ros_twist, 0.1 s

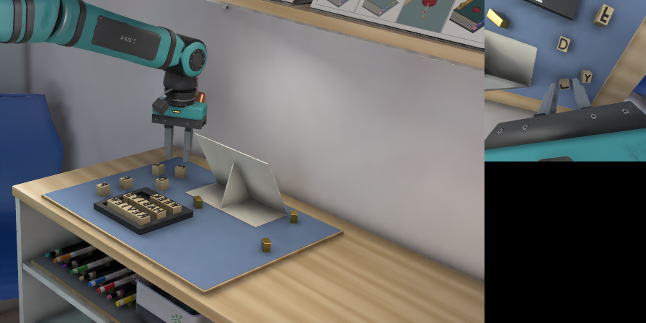R 766 27 845, -1 0 -100, -50 87 0, 29. Camera -392 -1174 1490, 70 61 -36, 68 -73 7

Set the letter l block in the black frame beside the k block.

twist: {linear: {x: 0.009, y: 0.002, z: -0.015}, angular: {x: 0.03, y: -0.02, z: -0.12}}
gripper: {position: 0.029}
